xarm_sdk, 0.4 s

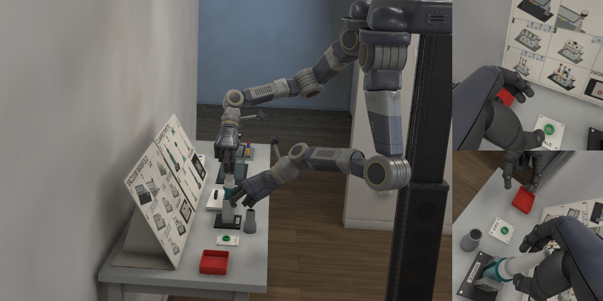R 483 -150 200, 0 0 -100, 8 100 0, 31, tips 15 24 124, 24 69 125, 6 70 125, -10 41 61, -22 39 55. L 431 42 162, 39 -46 -80, -76 -65 1, 49, tips 15 -15 124, 24 -79 125, 6 -78 125, -10 -40 66, -21 -39 60. Base. Camera 365 1766 831, 7 -96 -28, -100 -8 3
right.set_servo_cartesian([482.7, -150.4, 200.3, -179.8, -0.1, 175.7])
right.set_gripper_position(273)
right.move_thumb(14.9, 23.7, 124.0)
right.move_index(24.2, 69.4, 125.2)
right.move_middle(6.1, 69.7, 125.0)
right.move_ring(-9.8, 41.3, 60.8)
right.move_little(-21.8, 39.5, 55.3)
left.set_servo_cartesian([431.0, 41.6, 162.3, 179.6, -37.1, -48.9])
left.set_gripper_position(432)
left.move_thumb(14.8, -14.9, 124.3)
left.move_index(24.1, -78.9, 125.5)
left.move_middle(6.1, -78.5, 125.0)
left.move_ring(-9.6, -39.9, 65.9)
left.move_little(-21.1, -39.2, 59.7)
base.move(0.0, 0.0, 0.0)

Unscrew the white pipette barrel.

right.set_servo_cartesian([482.8, -148.4, 200.8, -180.2, -0.2, 132.4])
right.set_gripper_position(267)
right.move_thumb(14.8, 23.8, 123.8)
right.move_index(24.3, 69.5, 125.1)
right.move_middle(6.1, 68.8, 125.6)
right.move_ring(-9.7, 39.4, 65.4)
right.move_little(-20.7, 39.0, 57.8)
left.set_servo_cartesian([431.3, 42.0, 162.1, 179.6, -37.1, -48.8])
left.set_gripper_position(430)
left.move_thumb(14.9, -14.8, 124.3)
left.move_index(24.1, -78.9, 125.4)
left.move_middle(6.1, -78.4, 125.0)
left.move_ring(-9.6, -39.7, 65.8)
left.move_little(-20.9, -39.0, 59.9)
base.move(0.0, 0.2, 0.0)
